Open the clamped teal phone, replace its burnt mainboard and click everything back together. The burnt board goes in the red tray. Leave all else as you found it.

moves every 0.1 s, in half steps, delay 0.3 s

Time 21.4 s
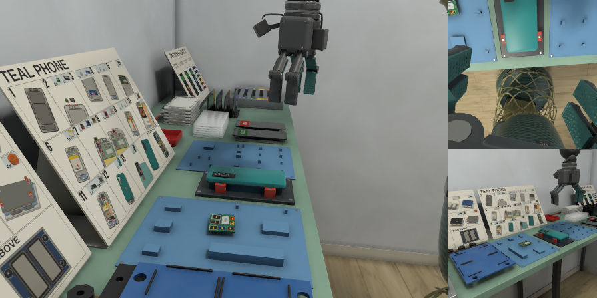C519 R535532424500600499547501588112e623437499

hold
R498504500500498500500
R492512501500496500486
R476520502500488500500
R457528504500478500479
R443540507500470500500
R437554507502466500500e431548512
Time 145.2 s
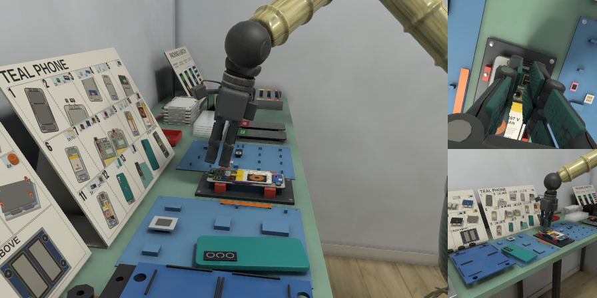C519 R499566428480598502513500599012e593461504

R500504500
hold
hold
hold
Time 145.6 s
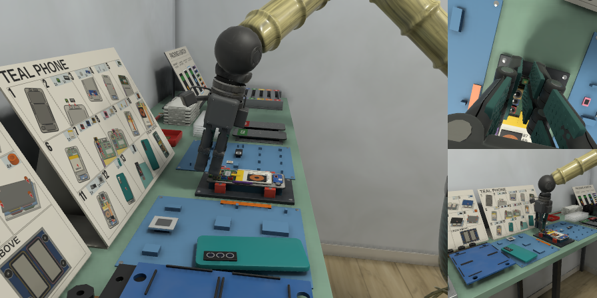C519 R496568424479598502513500599012e588463499

R500506500
R500510500
R500510500
R500506500
R500506500
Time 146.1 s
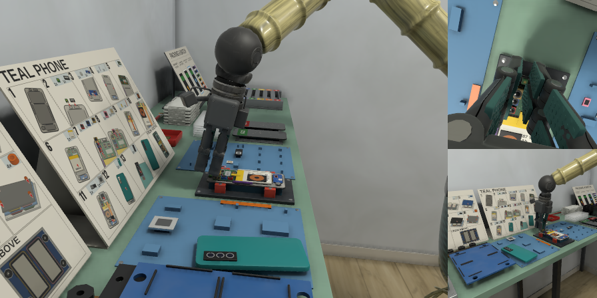C519 R496568424479598502513500599012e588464499

R500508500
R500512500
R500514500
R500518500
R500518500
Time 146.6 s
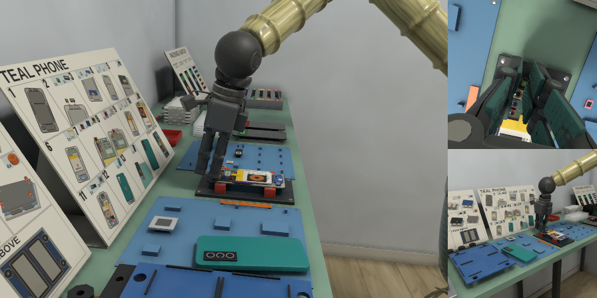C519 R496570425479598502513501599012e587464498

hold
hold
R500512500
R500508500
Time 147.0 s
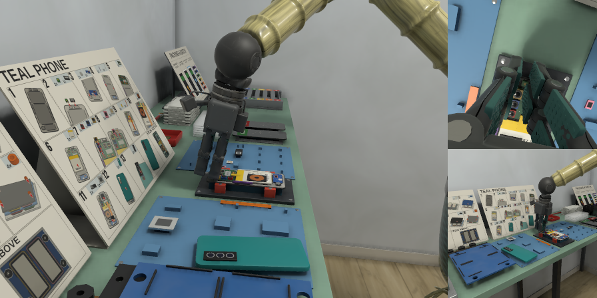C519 R496570425479598502513501599012e587464498

R500502500
R500500500
R500498500
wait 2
R500500500
R500500500500500500510e495506508
R500500500500500500507e495506508
Re498502502
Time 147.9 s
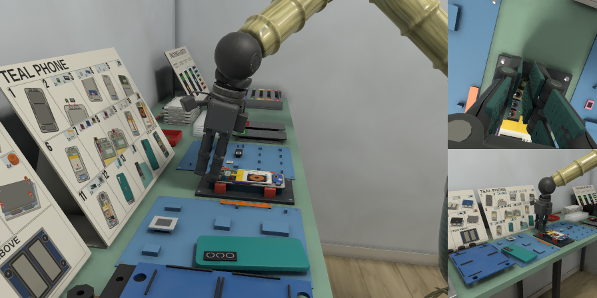C519 R496570424479598502513500599012e587464498

hold
hold
hold
hold
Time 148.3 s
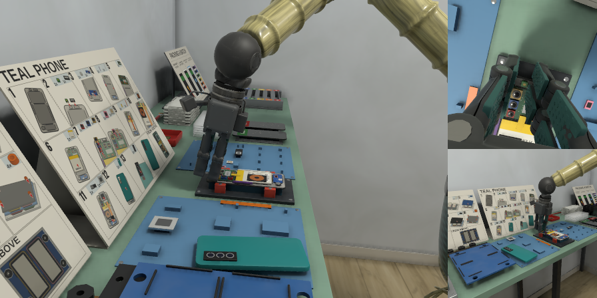C519 R496570425479598502513500599019e587464499

R500496500
R500492500
R502484504
R503480512
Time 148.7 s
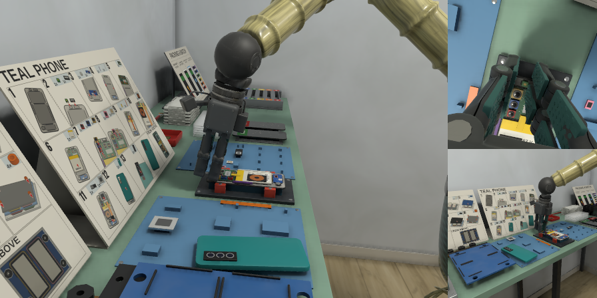C519 R496570425479598502513500599019e587464499

R509480537
R512486565e530496551
R516492590e536500569
R519502602e540502576
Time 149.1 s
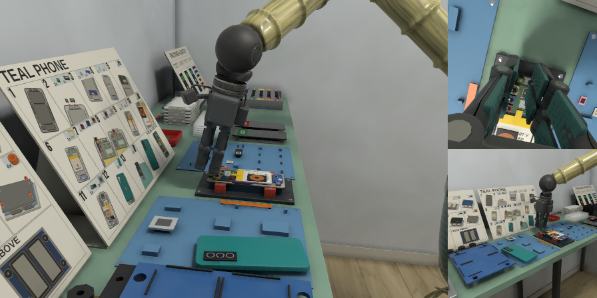C519 R496567427479598502513501599019e588463500

R521516604e540506574
R521526600e536512569
R515532582e527514555
R511532557e515514535
